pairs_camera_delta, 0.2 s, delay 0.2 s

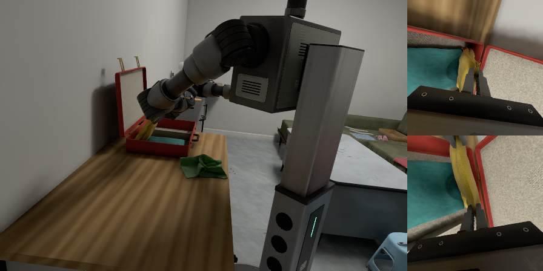R -230 -114 1443, -75 66 -2, -64 -74 -20, 7. L -236 -72 1313, -76 61 21, -64 -74 -21, 7. Base. Camera 520, 10 -95 -31

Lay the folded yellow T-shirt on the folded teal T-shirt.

R: position x=+11 y=+10 z=+3 rotation rx=+0.0 ry=+0.4 rz=-1.8 grip=-1 | L: position x=+10 y=+11 z=+4 rotation rx=-0.5 ry=+0.3 rz=-1.7 grip=-1 | base forward=+0 left=+0 turn_left=+0.0
